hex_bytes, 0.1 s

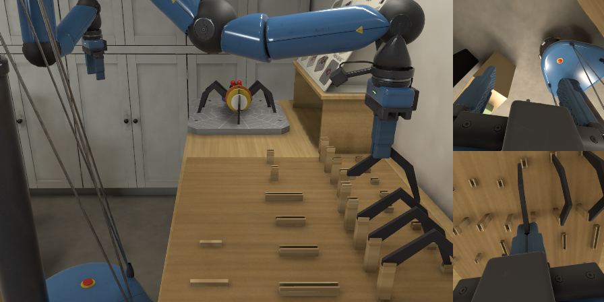R 280 300 732, 0 100 0, 1 0 -100, 5. L -465 343 1548, 0 100 1, 54 1 -84, 94. Base. Camera 470, 0 38 92, 100 -1 0

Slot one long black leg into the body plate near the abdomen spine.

7A471D76F80180B729FF4800800800800800800000800800800
